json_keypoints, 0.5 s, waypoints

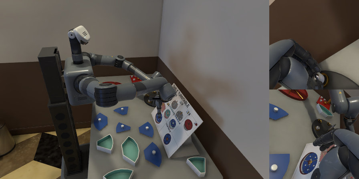R 492 -307 180, -1 -1 -100, 21 98 -1, 96, tips 17 -13 122, 29 106 123, 6 107 125, -18 107 121. L 727 -15 59, 2 0 -100, -100 4 -2, 14, tips 16 -27 124, 25 -59 125, 6 -57 124, -14 -43 56. Base. Camera 81 -1093 841, 27 82 -51, 95 -30 2
{"right": {"points": [493.1, -306.4, 299.5, 480.1, -363.8, 179.9, 504.7, -250.4, 179.2], "thumb": [16.9, -12.7, 121.9], "index": [29.1, 106.0, 123.5], "middle": [5.6, 107.0, 124.6], "ring": [-18.0, 106.8, 121.1]}, "left": {"points": [724.3, -15.7, 178.6, 710.0, -14.7, 58.3, 743.9, -16.1, 59.0], "thumb": [16.0, -27.5, 123.6], "index": [24.5, -58.9, 125.2], "middle": [5.6, -56.9, 124.2], "ring": [-13.6, -42.9, 56.1]}, "base": [0.0, 0.0, 0.000]}

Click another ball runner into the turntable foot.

{"right": {"points": [493.1, -306.3, 300.2, 480.0, -363.6, 180.6, 504.7, -250.3, 179.9], "index": [29.1, 105.9, 123.5]}, "left": {"points": [725.9, -16.2, 168.6, 718.7, -15.6, 48.4, 739.1, -16.4, 48.9], "thumb": [19.1, -48.0, 117.6], "index": [23.6, -45.9, 120.2], "middle": [5.6, -50.4, 121.2], "ring": [-13.2, -41.3, 57.4]}}
